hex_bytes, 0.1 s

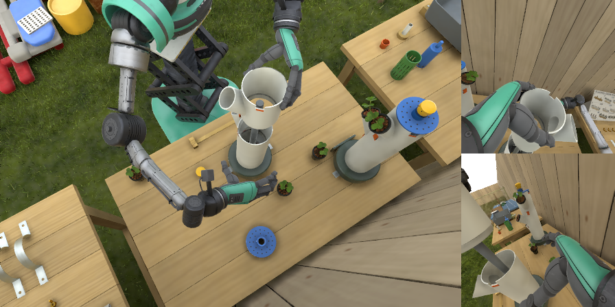R 51 824 239, 19 58 79, 97 0 -24, 96, tips 15 -26 115, 21 121 115, 4 122 116, -13 122 112, -28 115 94. L 80 615 373, -60 57 -57, -68 1 73, 96, tips 16 11 123, 21 -109 122, 4 -106 125, -13 -104 122, -28 -101 104. Base. Camera 1138, 0 95 32, 100 0 0

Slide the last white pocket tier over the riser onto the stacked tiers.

800800800800800800000800800800800800800800800800800800800800800800727803898800800800158800800800800800800800800800800800800800800800800800800
